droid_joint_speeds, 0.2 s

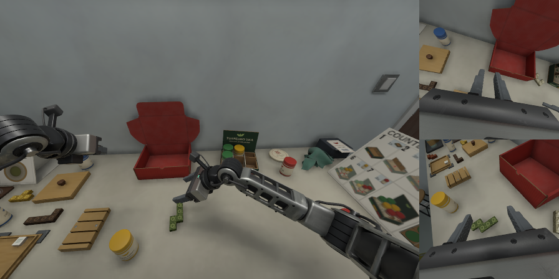R joints 38 25 -55 104 -125 55 -13, 450 46 932, 28 71 -64, 93 -37 0, 78. L joints 60 68 -55 118 -129 71 49, 522 301 1075, 70 1 -71, 1 -100 0, 22. Torso joints 467. Base. Camera 128 -11 1359, 82 -11 -56, -13 -99 0

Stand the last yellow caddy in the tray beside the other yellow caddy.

[-0.06, -0.35, -0.27, 0.12, -0.29, 0.07, 0.14, 0.29, 0.00, 0.00, 0.00, 0.00, 0.00, 0.00, 0.00, 0.80, 0.000, 0.000, 0.000, 0.00]
